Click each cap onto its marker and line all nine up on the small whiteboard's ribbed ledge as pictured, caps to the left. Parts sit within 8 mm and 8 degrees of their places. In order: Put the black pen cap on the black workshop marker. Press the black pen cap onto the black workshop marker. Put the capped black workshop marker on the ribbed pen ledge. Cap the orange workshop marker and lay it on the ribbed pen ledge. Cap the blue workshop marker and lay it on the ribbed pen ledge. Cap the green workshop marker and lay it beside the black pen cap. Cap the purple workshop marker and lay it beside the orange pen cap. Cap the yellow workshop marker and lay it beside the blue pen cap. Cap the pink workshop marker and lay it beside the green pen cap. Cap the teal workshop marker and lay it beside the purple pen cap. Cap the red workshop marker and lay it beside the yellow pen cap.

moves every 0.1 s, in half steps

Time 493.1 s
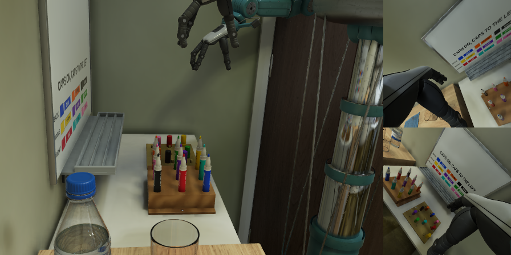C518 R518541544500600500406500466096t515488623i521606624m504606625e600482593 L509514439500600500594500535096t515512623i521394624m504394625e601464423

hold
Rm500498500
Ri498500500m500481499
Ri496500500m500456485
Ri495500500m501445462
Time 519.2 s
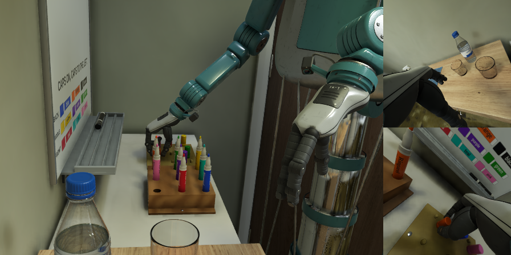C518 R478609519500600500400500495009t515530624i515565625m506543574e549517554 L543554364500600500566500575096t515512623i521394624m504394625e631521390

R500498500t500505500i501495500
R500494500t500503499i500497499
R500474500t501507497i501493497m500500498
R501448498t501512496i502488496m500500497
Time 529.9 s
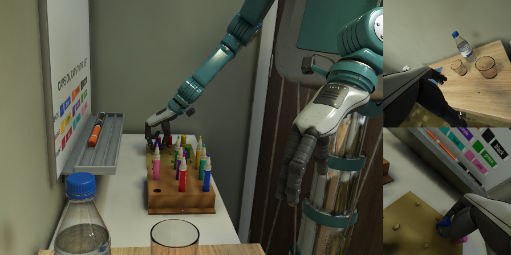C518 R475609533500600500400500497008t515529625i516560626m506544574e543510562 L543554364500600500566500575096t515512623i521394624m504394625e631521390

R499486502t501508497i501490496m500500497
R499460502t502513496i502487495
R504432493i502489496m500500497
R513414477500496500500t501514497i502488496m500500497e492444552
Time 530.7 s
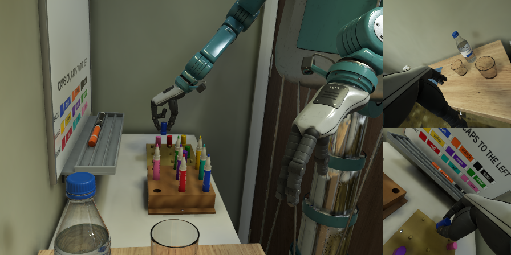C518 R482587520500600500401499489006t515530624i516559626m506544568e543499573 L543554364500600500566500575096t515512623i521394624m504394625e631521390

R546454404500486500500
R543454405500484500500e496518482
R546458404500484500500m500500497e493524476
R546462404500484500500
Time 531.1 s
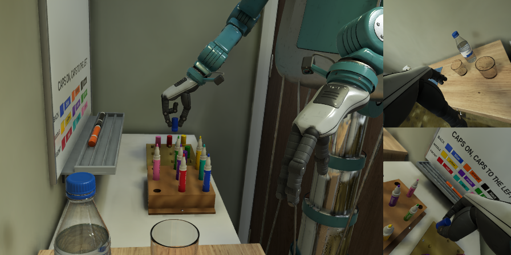C518 R491578503499600500402499480007t516530624i516559626m506544566e543503569 L543554364500600500566500575096t515512623i521394624m504394625e631521390

R548470401500484500500
R547476398499484502500
R548486396497486501500
R550496397498486499500e509548430
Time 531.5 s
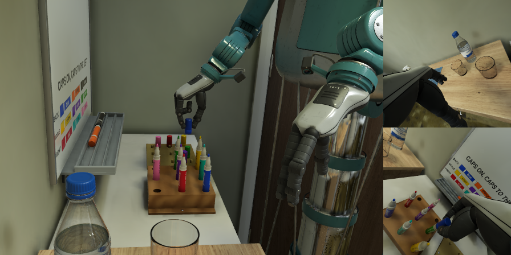C518 R501572482498600500405498469007t516530624i516559626m506544563e545513558 L543554364500600500566500575096t515512623i521394624m504394625e631521390

R549500399500484500500e507544426
R548502401500484500500e509540422
R543502414500488500500e511532431
R531500435500492500500
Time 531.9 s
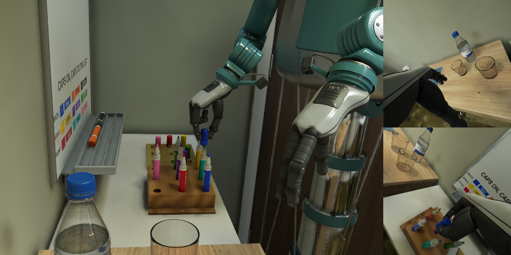C518 R512572459498600500409498458007t516530624i516559626m506544563e547522542 L543554364500600500566500575096t515512623i521394624m504394625e631521390

R520500461500494500500
hold
hold
hold
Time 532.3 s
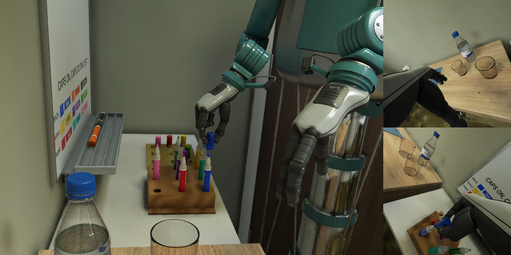C518 R514572454498600500410498456007t516530624i516559626m506544563e547523538 L543554364500600500566500575096t515512623i521394624m504394625e631521390

R500500500
R501504498t501515496i503484494m500501500
R498518495t502524491i505476489
R497534489t502528489i505472486
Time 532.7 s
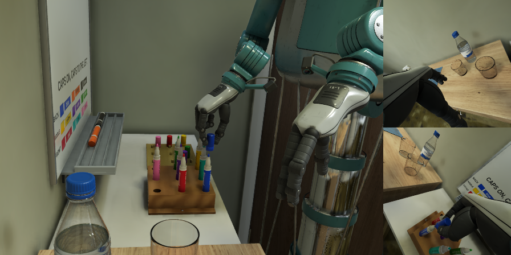C518 R514574453498600500410498456006t515530624i516558625m506545563e548523538 L543554364500600500566500575096t515512623i521394624m504394625e631521390

R498544492t503529489
R499546497
R501542503
R503532504i505472486m500500499
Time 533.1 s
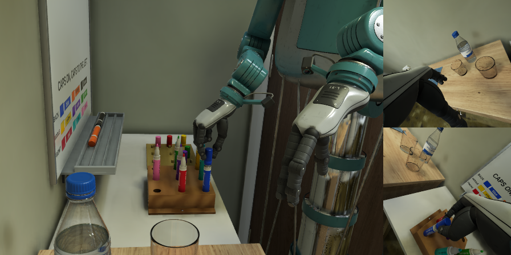C518 R514583452498600500410498456006t515531624i517558625m506545563e549524536 L543554364500600500566500575096t515512623i521394624m504394625e631521390

R503526504
R505528507
R502526508
hold
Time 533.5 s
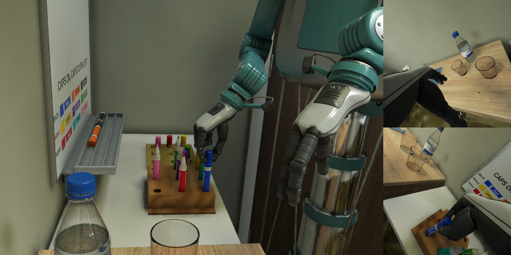C518 R514584452498600498410497456006t514531624i516558625m506545562e549524536 L543554364500600500566500575096t515512623i521394624m504394625e631521390

R502524508
hold
hold
R501498503t504526490i505474488
R500468500t504524491i505475489e489498503
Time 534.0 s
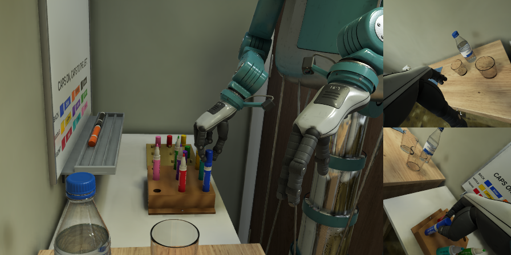C518 R514583453499600500410498456006t515531624i516558625m506545562e549524536 L543554364500600500566500575096t515512623i521394624m504394625e631521390

R497430496i504476489e483496506
R499398497t503523492e483494506
R502388501t502522492i504477490e484494500
R497390501e483498490
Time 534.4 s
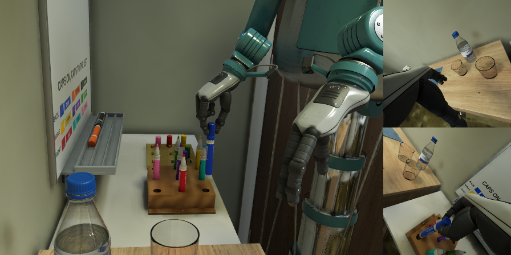C518 R514563452498600499410498456006t514531624i516558625m506545562e546523537 L543554364500600500566500575096t515512623i521394624m504394625e631521390

R482398499503504504500e476500478
R463410500507508508500
R433446502513512514500t503521493
R409482502516516520500i504478491
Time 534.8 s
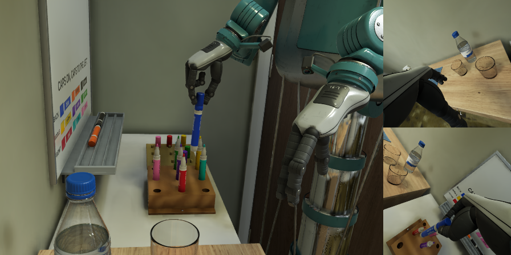C518 R504548453491599506408494462006t514531624i516558625m506545562e540523531 L543554364500600500566500575096t515512623i521394624m504394625e631521390

R396504502517520523500
R393510503519520524500
R393512503519520524500
R396514502518520526500e460486462
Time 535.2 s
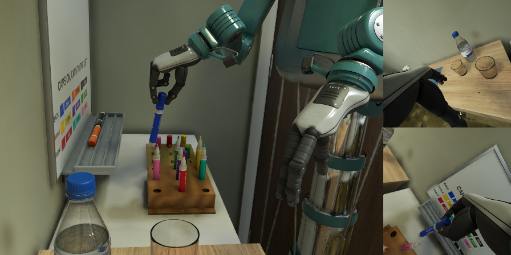C518 R481549454477595521405482474006t514531624i518558626m506545562e533521522 L543554364500600500566500575096t515512623i521394624m504394625e631521390

R396518502518520526500
R394522501516518525500
R399524501517518523500
R405526502515518522500
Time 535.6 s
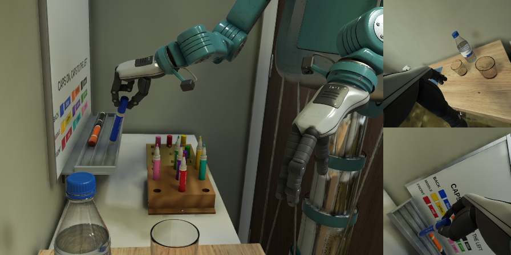C518 R459554455465586537406469484006t514531624i519558626m506545562e525518512 L543554364500600500566500575096t515512623i521394624m504394625e631521390

R426522502513514518500t504521493
R449516501508508514500
R475508500
R493504501501500503500
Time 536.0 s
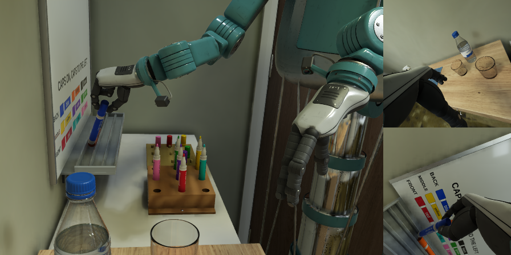C518 R450556455461581543408462487006t514531624i519558626m506545562e522515504 L543554364500600500566500575096t515512623i521394624m504394625e631521390

R500502500500500500500
Rt505521492
hold
hold
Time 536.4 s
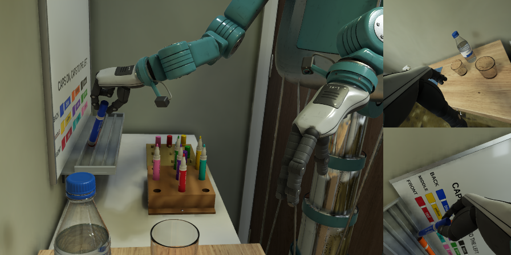C518 R450556455461581543408463487006t516531624i519558626m506545562e522515504 L543554364500600500566500575096t515512623i521394624m504394625e631521390

hold
hold
hold
R496520495492498498500t503519494i501479491
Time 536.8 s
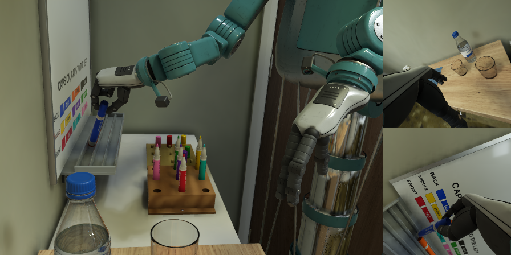C518 R450557455461581543408462487006t516531624i518558626m506545562e522515504 L543554364500600500566500575096t515512623i521394624m504394625e631521390

R490540490485496494500t503516495i501482492
R488544477480494491500t502514496i501484494
R488534468476492489500t501513497i502486495
R487530465475490488500i501487495
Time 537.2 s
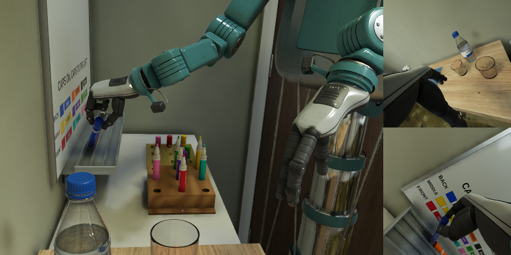C518 R447565450465589528406467488007t518530624i517558625m506545562e522515502 L543554364500600500566500575096t515512623i521394624m504394625e631521390

R485532469472490489500t500512497i501488496
R482536474472492489500
R482540479475492488500i502489496
R482544483475492488500t500511497i502489496
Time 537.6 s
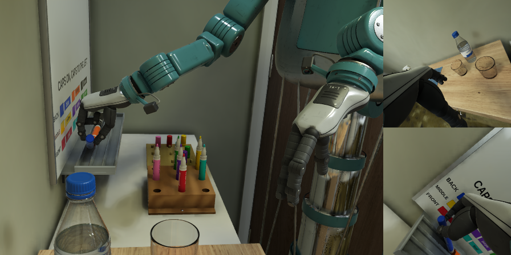C518 R444573444472595509405473488007t517530624i516558625m506545562e521513501 L543554364500600500566500575096t515512623i521394624m504394625e631521390

R483546489474490490500
R487540495477492492500
R491534500482494492500
R494526499487496495500t500511497
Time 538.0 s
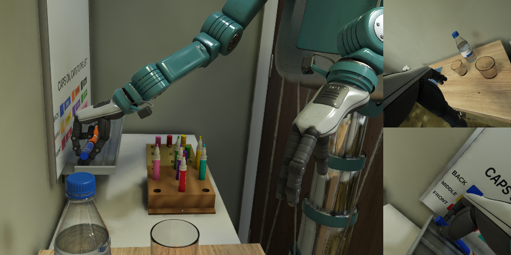C518 R442581442478597494404477487007t517530624i516558625m506545562e520512501 L543554364500600500566500575096t515512623i521394624m504394625e631521390

R496520500490496497500
hold
R499504502
hold
hold
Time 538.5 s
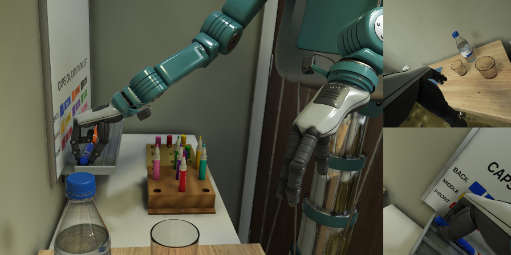C518 R442583442479597490404477487008t516529624i516558625m506545562e519512500 L543554364500600500566500575096t515512623i521394624m504394625e631521390

R500502500503502499500t500505499i501495499
R500502500504502500500t501500500i500499500
R498500499504500500500t500499500i500501500
R500500500504500500500t500498500i500501499
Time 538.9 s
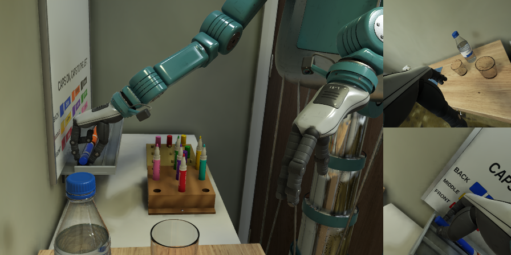C518 R441583442479597493403478487009t517528625i516560626m506545562e519512499 L543554364500600500566500575096t515512623i521394624m504394625e631521390

Rt500497500i500502499
R500496500503500502500t500497500i500502500
R501486498503502502500t499491500i499510500m500499504
R504476500506502501500t499493500i499511500
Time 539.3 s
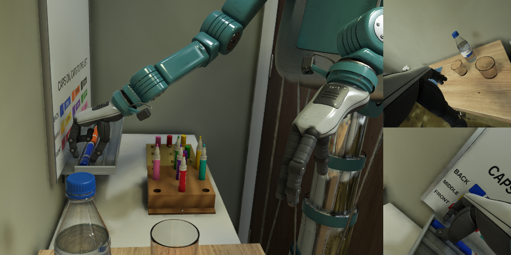C518 R442581442478597496403477487018t516522625i516566625m506544564e519512499 L543554364500600500566500575096t515512623i521394624m504394625e631521390

R516458513t499497500m500499508e501512544
R528446532504502497500e505518574
R544460556500502496500m500500506e517524594
R555484578499504493500m500499503e526522601
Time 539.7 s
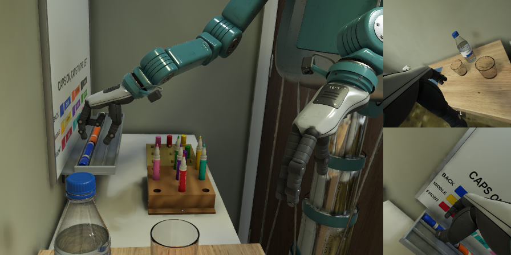C518 R449573450479598498403479488022t516521625i515572625m506544572e521515512 L543554364500600500566500575096t515512623i521394624m504394625e631521390

R560502590501504494500m500500502
R560510590501504494500m500500502
R558516589499504493500
R559522588499504493500
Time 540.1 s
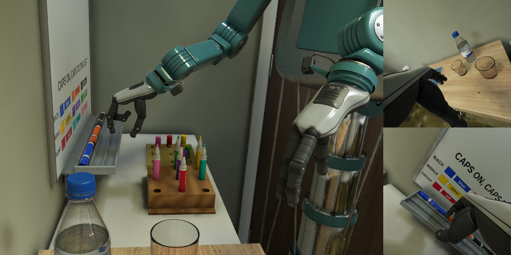C518 R461575469484599498402484491022t516521625i515572625m506543574e528518533 L543554364500600500566500575096t515512623i521394624m504394625e631521390

R559526588501504494500e536492584
R559530588501504494500e534486578
R558530585502504492500e536482575
R558530585501504494500e537478569
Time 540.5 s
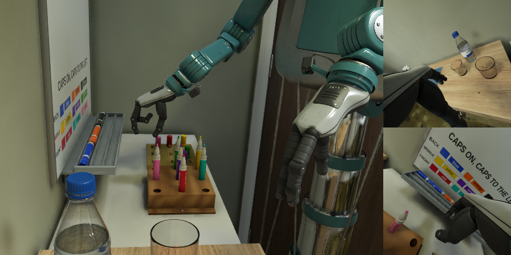C518 R474581487489599499401489493022t516521625i515572625m506543574e536515549 L543554364500600500566500575096t515512623i521394624m504394625e631521390

R558530585501504494500
R558532585499504493500
R558532585499504493500
R558530585501504494500
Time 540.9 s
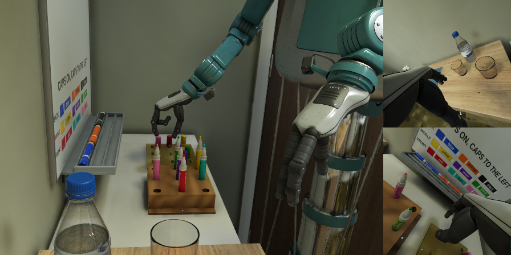C518 R486587505493600499400493496022t516521625i515572625m506543574e545510563 L543554364500600500566500575096t515512623i521394624m504394625e631521390

R558530585501504494500e534466551
R559532583501504494500e532466545
R556538581501504494500
R551542574501504494500
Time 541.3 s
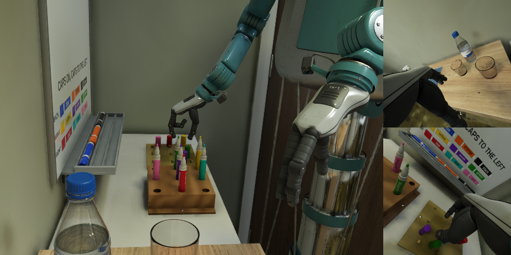C518 R498595522498600500400498499022t516521625i515572625m506543574e552503572 L543554364500600500566500575096t515512623i521394624m504394625e631521390

R537542553501504494500
R522536530
R507522513
R503508504
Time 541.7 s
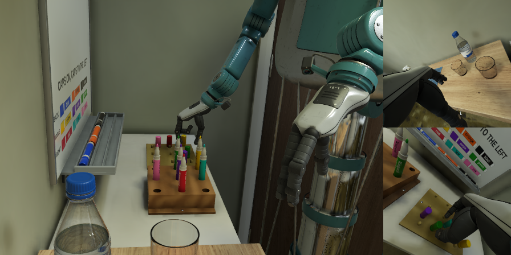C518 R502601528500600500400500500022t516521625i515572625m506543574e556503573 L543554364500600500566500575096t515512623i521394624m504394625e631521390

hold
hold
hold
R499516497t500506500i500496500
R497532496
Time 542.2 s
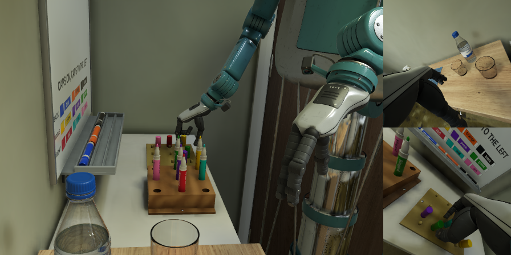C518 R502603528500600500400500500018t516524625i515570625m506543574e557504572 L543554364500600500566500575096t515512623i521394624m504394625e631521390

R497538496t500505500i500496500
R498532499t500505500i500496500
R500520500t499505500i500496500
R500512500t499505500i500496500
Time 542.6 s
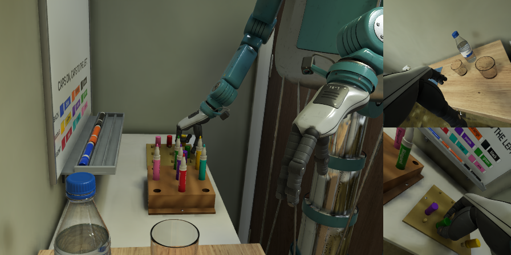C518 R502609527500600500400500500010t515530625i515566625m507543574e558508568 L543554364500600500566500575096t515512623i521394624m504394625e631521390

Rt500505500i500496500
Rt500505500i500496500
Rt500503500i500498500
R502494501t500504499i500496499m500500499
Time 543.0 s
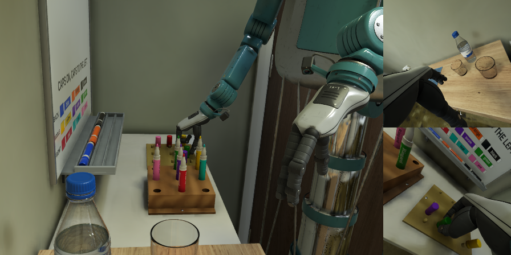C518 R502609527500600500400500500006t515533625i515564626m507543574e558508567 L543554364500600500566500575096t515512623i521394624m504394625e631521390

R502476501t501509497i502491497m500500497e490482517
R498454499t501513495i502487496
R498428492m500500497
R497414480498496499500t501513496i502487496m500500497
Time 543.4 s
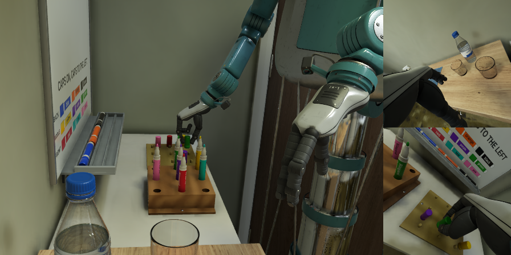C518 R502600527500600500400500500004t515534624i515563625m507543571e556503573 L543554364500600500566500575096t515512623i521394624m504394625e631521390

R493418455500490500500m500500497
R489430430500486500500m500500497e461488504
R486438414500486500500e457502490
R485442412500484500500m500500497
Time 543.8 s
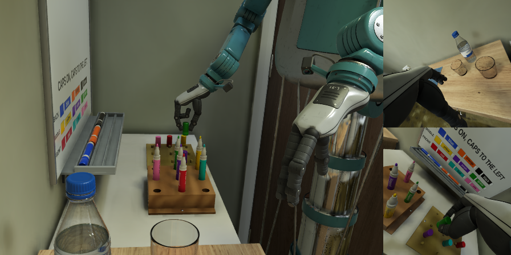C518 R500584514499600500400499492004t515534624i516563625m507544568e549499575 L543554364500600500566500575096t515512623i521394624m504394625e631521390

R485446412500484500500
R485450412500484500500m500500497
R484460409497482501500
R485470412497484501500
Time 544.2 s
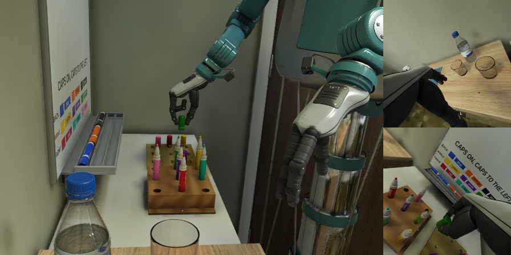C518 R496573493499600499402499478004t515534624i516563625m507544564e542504568 L543554364500600500566500575096t515512623i521394624m504394625e631521390

R487484429500488500500m500501498
R491494450500492500500
R496500475
hold
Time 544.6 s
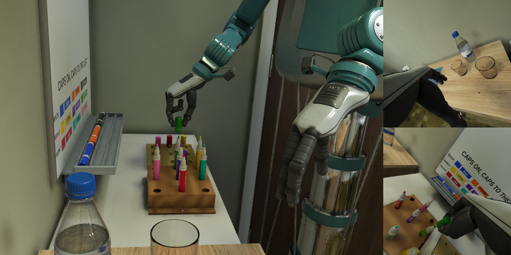C518 R495572484499600500403499474005t515534624i516563625m507545563e539510560 L543554364500600500566500575096t515512623i521394624m504394625e631521390

R500500500
hold
hold
R503518499t502520493i503480493m500500501
R504536497t503528488i505473488
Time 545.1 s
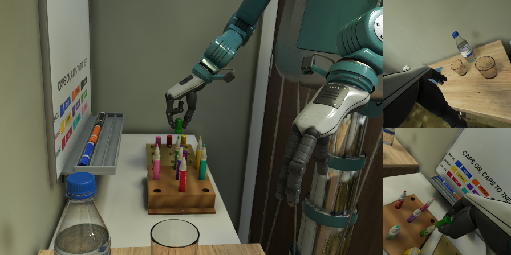C518 R495574484499600499403499474004t515535624i516562625m507545563e540510560 L543554364500600500566500575096t515512623i521394624m504394625e631521390

R504548497i505472488
R501548498m500501500e505510487
R501540503e502508492
R503530504t503528488
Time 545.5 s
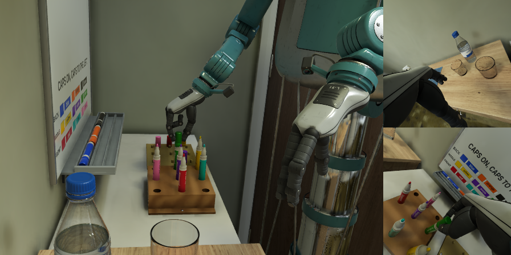C518 R495583484499600499403499474004t516535624i515562625m507545563e541512558 L543554364500600500566500575096t515512623i521394624m504394625e631521390

R505524503
R508528507
hold
R505524507
hold
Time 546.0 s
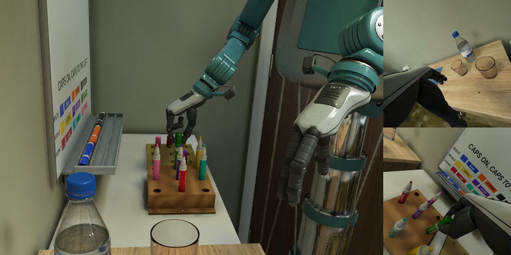C518 R495584483498600498404497474004t515535624i515562625m507545563e542513557 L543554364500600500566500575096t515512623i521394624m504394625e631521390

hold
R503496504t503527489i505473489
R499464502t503525490i505475490
R496428500t503524490i505476490
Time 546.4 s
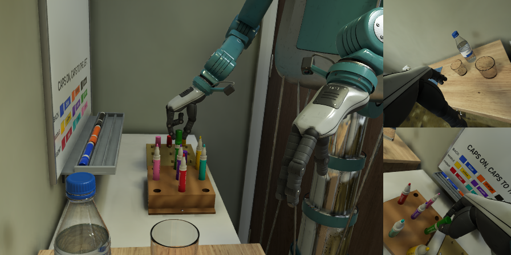C518 R495581484499600499403499474004t515535624i515563625m507545563e542512558 L543554364500600500566500575096t515512623i521394624m504394625e631521390

R498398499t502523491i504477491e473470524
R503388499e467466523
R499388502502500501500t507521492
R484398512505502503500t511521492i502479492
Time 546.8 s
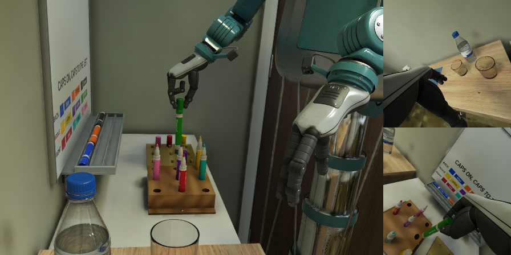C518 R495556484498600500403498474004t512535624i515562625m507545563e536506563 L543554364500600500566500575096t515512623i521394624m504394625e631521390

R469414526510504508500
R448450544517506514500
R430488560524510518500t503522491
R419510567528512520500t501522491e478480506
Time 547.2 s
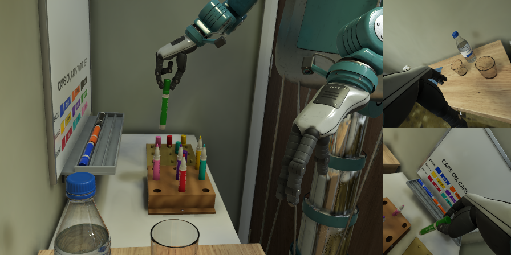C518 R483548495488598513403491479004t518535624i517562625m507545563e530501565 L543554364500600500566500575096t515512623i521394624m504394625e631521390

R419514567527512522500
R419516567527510522500
R420518566527510522500
R420520566527512522500
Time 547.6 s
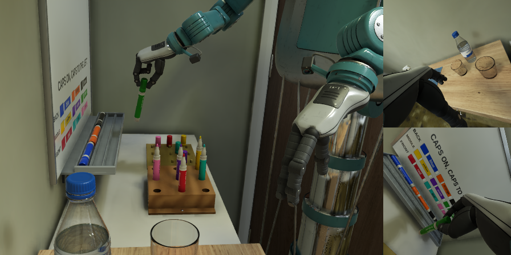C518 R465551509476591533403480484004t518535624i517562625m507545563e527498565 L543554364500600500566500575096t515512623i521394624m504394625e631521390

R422524567527512522500
R423528565527510522500e488508484
R428530561523510520500
R442522548518508517500
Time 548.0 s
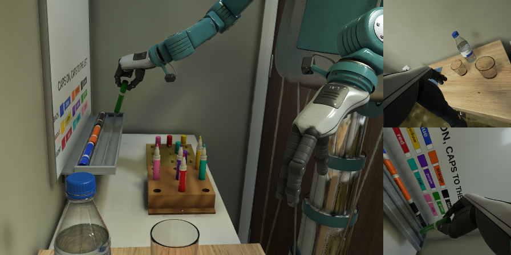C518 R449557523467580551406469487004t518535624i517562625m507545563e525500562 L543554364500600500566500575096t515512623i521394624m504394625e631521390

R462516532512504511500
R482508515508502507500
hold
hold
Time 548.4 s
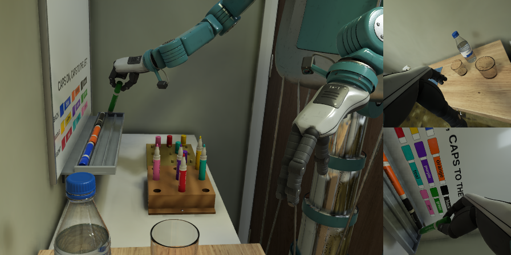C518 R446558526465576555407466487004t518535624i517562625m507545563e524502560 L543554364500600500566500575096t515512623i521394624m504394625e631521390

Rt500521492
hold
hold
hold
